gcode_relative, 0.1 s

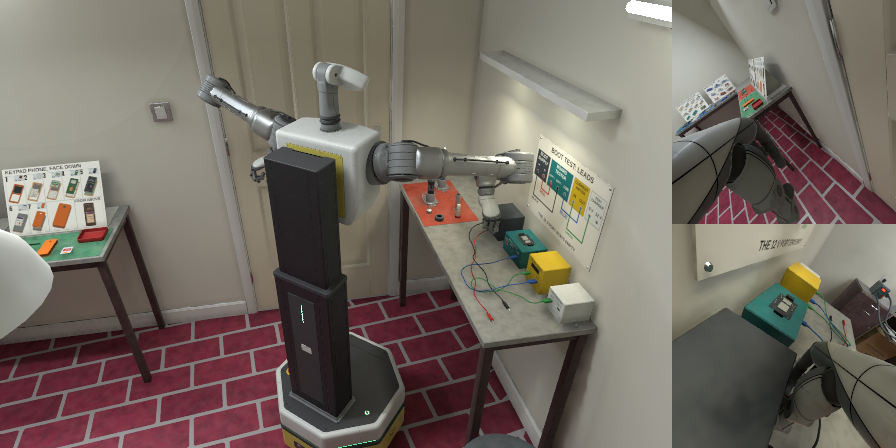R 551 -396 840, 14 8 -99, -77 -61 -16, 0, tips 19 45 122, 19 64 123, 7 49 68, -11 46 61. L 212 496 983, 4 9 -100, 56 -83 -5, 12, tips 16 -31 122, 18 -71 124, 7 -47 80, -11 -43 71. Base. Camera -1066 -830 1894, 68 50 -53, 57 -82 -5

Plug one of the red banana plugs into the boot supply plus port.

T1 M100 (thumb) -1.0 -9.0 4.0
T1 M100 (index) -2.0 8.0 4.0
T2 G91 G1 X19.8 Y-5.6 Z0.7 A-0.5 B-0.1 C-3.5 S6.7
T2 M100 (thumb) -0.7 6.5 1.9
T2 M100 (index) -1.0 -4.6 2.9
T2 M100 (middle) 0.0 0.0 3.0
T2 M100 (ring) 0.0 0.0 3.0
M100 (base) -0.3 0.3 0.0
